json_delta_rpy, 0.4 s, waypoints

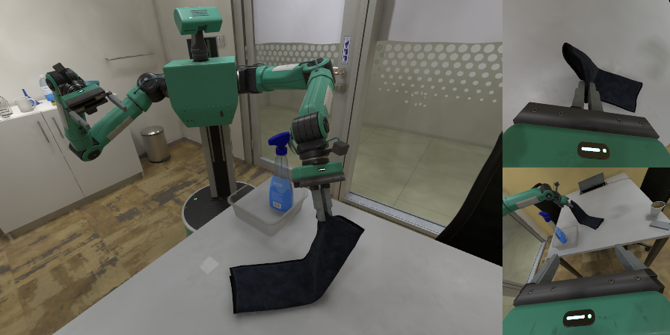R 560 -245 1103, 53 72 -44, 75 -64 -15, 110. L 880 345 922, 58 7 -81, 19 -98 5, 8. Camera 1304 172 1322, -86 2 -51, 6 100 -6

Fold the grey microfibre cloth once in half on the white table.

{"right": {"position": {"x": -0.1, "y": -1.0, "z": -0.1}, "rotation": {"roll": 0.0, "pitch": -0.1, "yaw": -0.1}}, "left": {"position": {"x": -9.1, "y": 38.5, "z": -48.4}, "rotation": {"roll": -0.4, "pitch": -0.1, "yaw": 0.0}}}
